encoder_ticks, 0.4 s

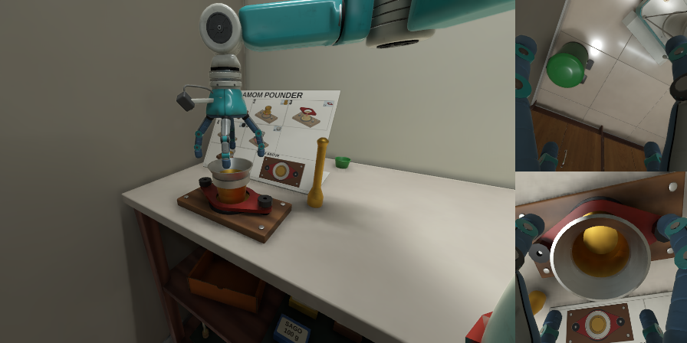R joints 79 60 -74 95 93 -85 88, 493 -269 141, -1 0 -100, 79 -61 -1, 118, tips 0 -66 123, 66 0 123, 0 65 124, -66 0 123. L joints 75 81 -39 120 -68 110 -28, 353 319 319, 0 0 -100, 0 -100 0, 126, tips 0 73 123, 73 0 123, 0 -73 123, -73 0 123. Torso joints 454. Base. Head -40 23. Camera 148 -59 263, 71 -59 -39, -64 -77 0
2946,2734,1203,3127,3107,1083,3053,118,0,-66,123,66,0,123,0,65,124,-66,0,123,2904,2964,1601,3411,1279,3300,1731,126,0,73,123,73,0,123,0,-73,123,-73,0,123,454,0,0,2048,1594,2306

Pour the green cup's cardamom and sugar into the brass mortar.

2972,2771,1226,3159,3134,1045,3023,94,0,-53,123,54,0,123,0,54,124,-52,0,123,2904,2964,1601,3412,1280,3300,1732,126,0,73,123,73,0,123,0,-73,123,-73,0,123,454,0,0,2048,1595,2306
